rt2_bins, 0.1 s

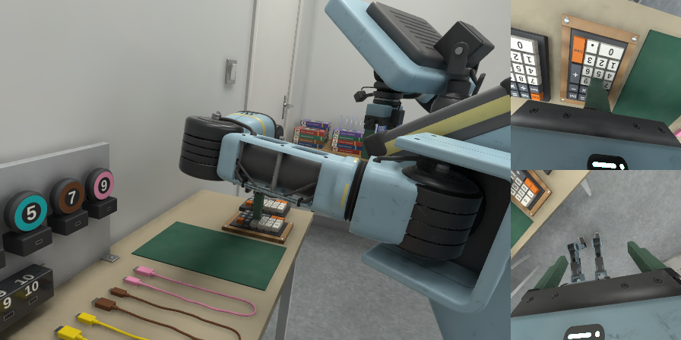R 331 -156 232, 0 0 -100, 0 -100 0, 110. L 524 61 40, 0 0 -100, -43 90 0, 0. Base. Camera -35 717 398, 64 -72 -27, -73 -68 10

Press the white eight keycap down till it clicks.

0 128 128 128 128 128 128 0 128 128 135 128 127 129 162 128 128 128
